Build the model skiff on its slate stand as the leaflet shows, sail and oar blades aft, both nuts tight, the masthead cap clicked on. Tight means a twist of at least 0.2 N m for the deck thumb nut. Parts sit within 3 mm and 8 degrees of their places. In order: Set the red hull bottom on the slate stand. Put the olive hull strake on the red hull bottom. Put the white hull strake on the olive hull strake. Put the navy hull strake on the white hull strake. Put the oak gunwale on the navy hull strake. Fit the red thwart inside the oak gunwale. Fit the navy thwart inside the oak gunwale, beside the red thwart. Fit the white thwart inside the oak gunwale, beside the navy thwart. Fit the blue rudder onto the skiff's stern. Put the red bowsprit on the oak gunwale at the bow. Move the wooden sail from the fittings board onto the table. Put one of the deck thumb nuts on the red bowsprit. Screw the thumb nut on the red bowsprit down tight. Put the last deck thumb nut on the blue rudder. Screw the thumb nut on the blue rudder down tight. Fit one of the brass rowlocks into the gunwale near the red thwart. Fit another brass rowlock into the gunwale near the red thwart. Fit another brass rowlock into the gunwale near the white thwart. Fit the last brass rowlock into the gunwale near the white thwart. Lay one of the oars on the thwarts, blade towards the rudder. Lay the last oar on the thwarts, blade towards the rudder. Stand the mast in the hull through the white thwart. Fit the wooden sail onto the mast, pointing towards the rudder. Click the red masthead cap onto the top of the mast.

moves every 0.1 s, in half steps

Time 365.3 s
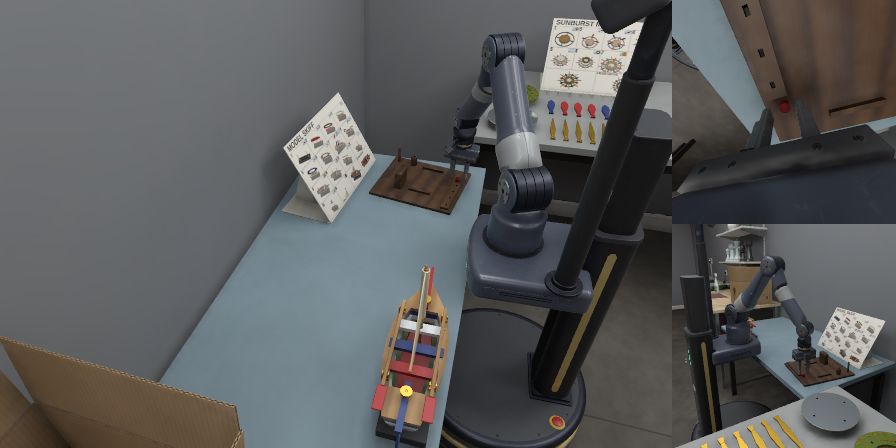C540 R599762615500600499411501546034e606632571

R500524500
hold
hold
R500498497500500500466
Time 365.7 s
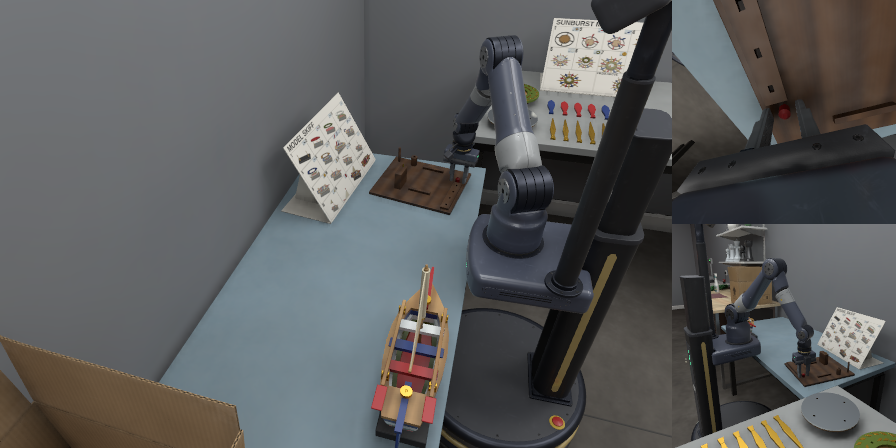C540 R599766615500600499411500546034e605634573

hold
R500498500
hold
hold
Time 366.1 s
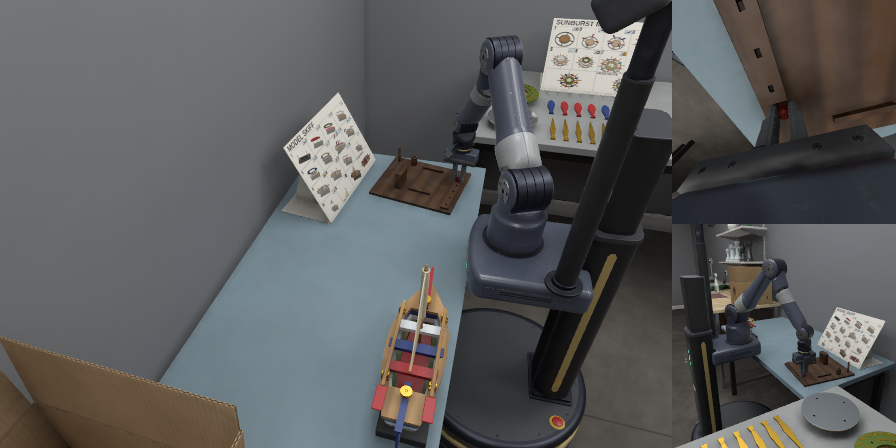C540 R599765615500600499411501546015e605634573

hold
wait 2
R498480490
R494460479
R483448449
